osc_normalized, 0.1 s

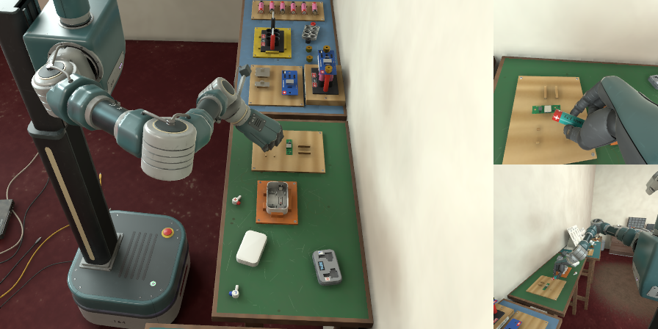R 516 -8 73, 15 36 -92, 93 -37 0, 6, tips 15 32 125, 15 60 126, 7 45 64, -10 42 57, -22 41 52. Base. Camera 580 -992 1049, -9 67 -74, 99 13 0

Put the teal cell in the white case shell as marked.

[0.008, -0.047, 0.005, 0.009, -0.005, -0.206, 1.00, 0.000, 0.012, -0.006, 0.000, -0.008, -0.004, 0.000, 0.000, 0.000, 0.001, 0.006, -0.006, 0.000, 0.000, 0.000, 0.000, 0.000, 0.000]
